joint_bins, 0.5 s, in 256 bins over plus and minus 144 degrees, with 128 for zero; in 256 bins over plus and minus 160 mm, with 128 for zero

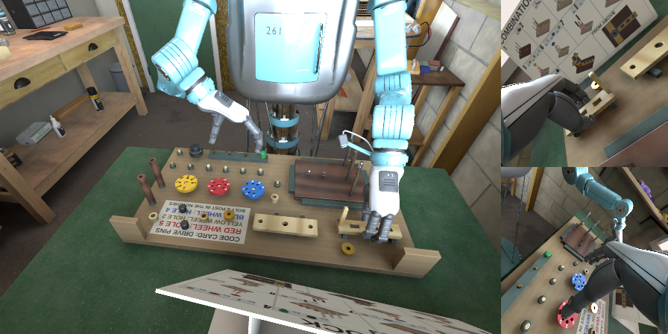R joints 35 20 -22 105 62 -98 -43, 434 -113 940, 0 0 -100, 10 100 0, 96, tips 15 -12 123, 21 106 124, 4 106 125. L joints 31 13 -21 87 8 -70 21, 575 198 845, 2 0 -100, -100 0 -2, 24, tips 16 -30 123, 24 -68 125, 6 -69 124. Torso joints 343. Base. Camera 925 5 1306, -74 -12 -66, -14 99 -3

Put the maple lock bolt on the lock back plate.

128 128 128 128 128 128 128 255 128 128 128 128 128 128 128 128 128 129 129 127 130 132 127 124 23 127 132 132 128 127 129 128 127 129 128 128 128 128
